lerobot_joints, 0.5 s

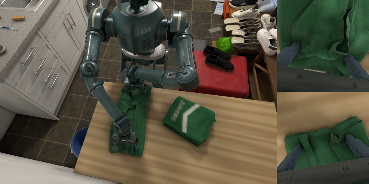R joints 87 -5 -112 45 -90 62 54, 621 24 838, 29 1 -96, 1 -100 0, 105. L joints 94 13 -113 123 -100 69 112, 277 10 837, 1 -1 -100, 2 -100 1, 108. Torso joints 366. Base. Camera 759 190 1738, -46 -16 -87, -19 98 -8
{"right_j1.pos": 87.5, "right_j2.pos": -5.5, "right_j3.pos": -111.9, "right_j4.pos": 45.0, "right_j5.pos": -90.2, "right_j6.pos": 62.2, "right_j7.pos": 53.9, "right_grip.pos": 95, "left_j1.pos": 94.2, "left_j2.pos": 12.6, "left_j3.pos": -113.2, "left_j4.pos": 122.6, "left_j5.pos": -99.5, "left_j6.pos": 68.9, "left_j7.pos": 112.2, "left_grip.pos": 98, "t1.pos": 365.5, "forward.pos": 0.0, "left.pos": 0.0, "turn_left.pos": 0.0}

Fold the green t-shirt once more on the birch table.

{"right_j1.pos": 86.9, "right_j2.pos": -6.5, "right_j3.pos": -112.1, "right_j4.pos": 43.8, "right_j5.pos": -90.3, "right_j6.pos": 61.9, "right_j7.pos": 53.9, "right_grip.pos": 100, "left_j1.pos": 94.0, "left_j2.pos": 12.5, "left_j3.pos": -113.3, "left_j4.pos": 123.1, "left_j5.pos": -99.9, "left_j6.pos": 68.9, "left_j7.pos": 112.9, "left_grip.pos": 98, "t1.pos": 365.2, "forward.pos": -0.1, "left.pos": 0.0, "turn_left.pos": 0.0}
